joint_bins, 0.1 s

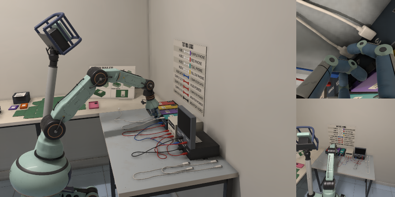R joints -17 29 72 -8 55 19, 617 164 24, 22 1 -97, 97 2 22, 22, tips 0 28 101, 14 3 135, -14 1 135. Torso joints 74. Base. Camera 170 -1496 710, 22 93 -30, 97 -24 -2

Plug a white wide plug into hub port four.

129 126 131 131 128 122 13 128 128 128 128 128 128 128 128 128 128 128 128 128
